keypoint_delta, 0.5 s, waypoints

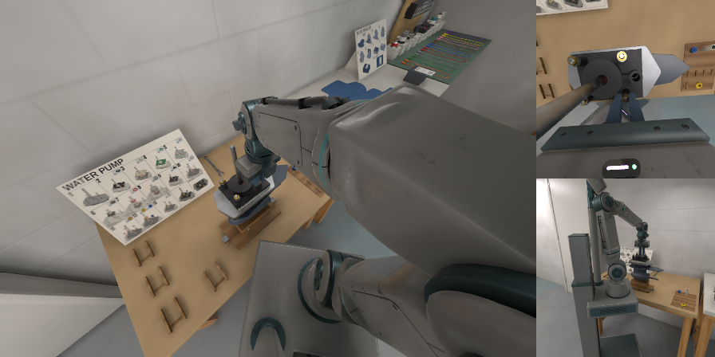R -29 429 297, -8 99 8, 73 0 68, 12. Base. Head 9 55. Camera 739, 0 82 58, 100 0 0

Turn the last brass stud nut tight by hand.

R499500499504500507500500498 B500500500
